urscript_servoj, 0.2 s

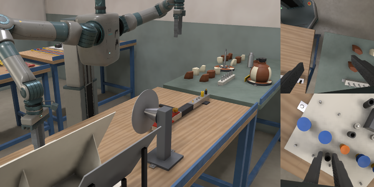R joints 67 124 -109 106 -87 50 -26, 96 -735 31, -1 0 -100, 9 -100 0, 26. L joints 112 67 -83 120 -68 109 -123, 447 375 370, 0 0 -100, 0 100 0, 128. Torso joints 767. Base. Camera 830 -1605 648, -30 89 -33, 95 31 -1
servoj([1.1679, 2.1687, -1.9081, 1.8586, -1.5228, 0.8704, -0.4552]) # right
rq_move(204) # right
servoj([1.9561, 1.1779, -1.4471, 2.0970, -1.1857, 1.9020, -2.1478]) # left
rq_move(0) # left
set_torso([0.767])
set_base([0.000, 0.000, 0.0000])

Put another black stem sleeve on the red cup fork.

servoj([1.1673, 2.1684, -1.9070, 1.8586, -1.5220, 0.8720, -0.4552]) # right
rq_move(255) # right
